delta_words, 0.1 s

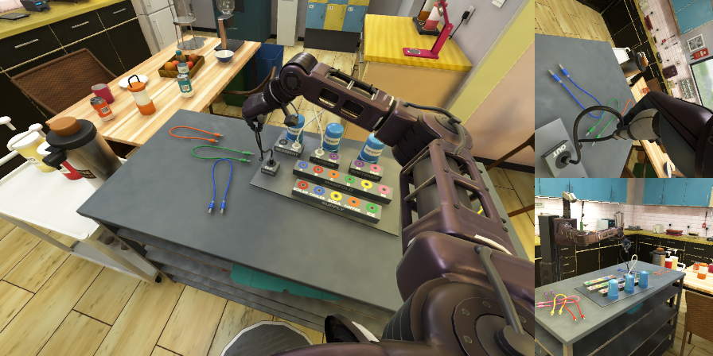R -28 359 482, 4 94 33, -99 0 12, 0, tips 13 33 106, 14 48 107, 5 38 53, -8 36 47, -18 35 43. Base. Head -20 50. Camera 580, 0 77 64, 100 0 0

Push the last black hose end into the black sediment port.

R right 2 up 5 away 35 cw 2t501522492i503478491m500500500r500499500l500500500 B500500500
